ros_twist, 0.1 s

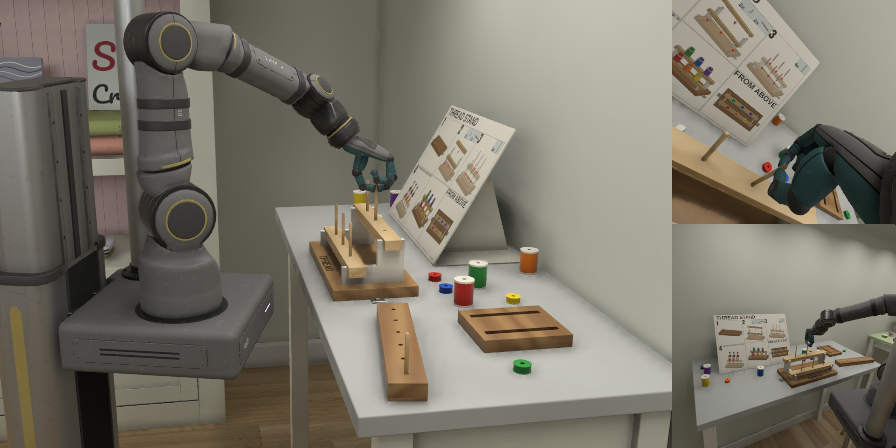R 361 248 152, 8 1 -100, 100 4 8, 0, tips 15 30 90, 16 44 92, 6 36 59. Base. Camera 455 -1139 465, -12 96 -26, 99 12 0

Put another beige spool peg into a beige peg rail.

twist: {linear: {x: -0.001, y: -0.001, z: -0.014}, angular: {x: 0.00, y: 0.00, z: 0.00}}
gripper: {position: 0.000}
thumb: {thumb_x: 0.000, thumb_y: 0.000, thumb_z: 0.000}
index: {index_x: 0.000, index_y: 0.000, index_z: 0.000}
middle: {middle_x: 0.000, middle_y: 0.000, middle_z: 0.000}
cmd_vel: {linear: {x: 0.000, y: 0.000}, angular: {z: 0.00}}
